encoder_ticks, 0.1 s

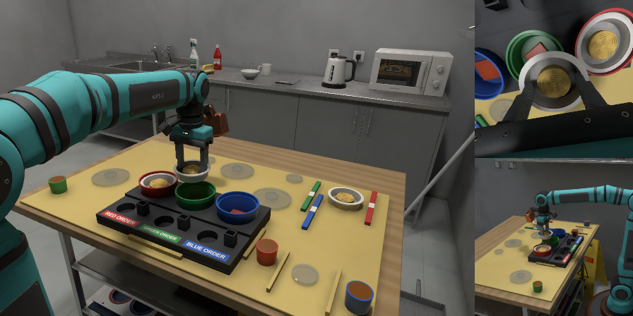R joints -1 -9 105 0 84 7, 565 9 136, 0 1 -100, 11 99 1, 66. Camera -148 -383 527, 86 31 -41, 35 -94 2
2037,1946,3243,2052,3001,2131,66

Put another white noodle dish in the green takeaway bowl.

2068,1917,3286,2048,2990,2100,67
